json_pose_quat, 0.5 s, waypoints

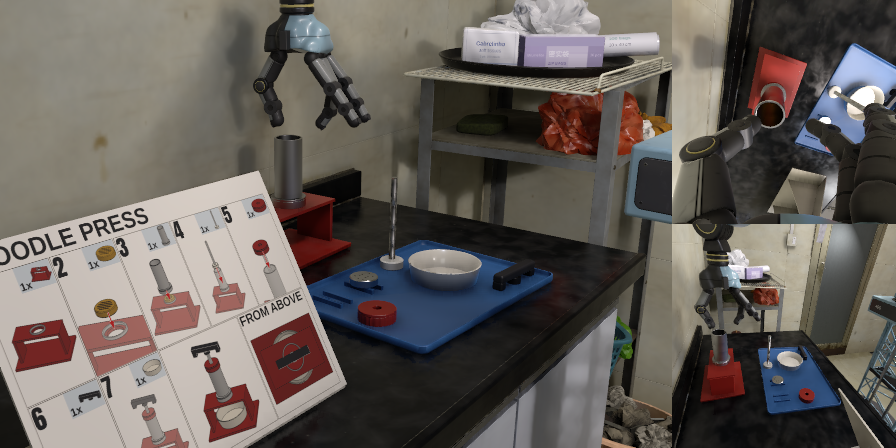R 857 9 262, -3 0 -100, -94 -34 3, 61, tips 0 -44 176, 30 109 169, 0 41 178, -30 112 167. Camera -166 1133 537, 61 -73 -30, -77 -64 1
{"arm": {"position": [0.857, 0.009, 0.262], "rotation": [0.010, 0.819, -0.574, -0.011], "gripper": 0.061, "thumb": [0.000, -0.044, 0.176], "index": [0.030, 0.109, 0.169], "middle": [0.000, 0.041, 0.178], "ring": [-0.030, 0.112, 0.167]}}

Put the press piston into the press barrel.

{"arm": {"position": [0.779, -0.018, 0.267], "rotation": [0.019, 0.912, -0.409, -0.008], "gripper": 0.064, "index": [0.030, 0.124, 0.157], "middle": [0.000, 0.042, 0.178], "ring": [-0.030, 0.124, 0.157]}}
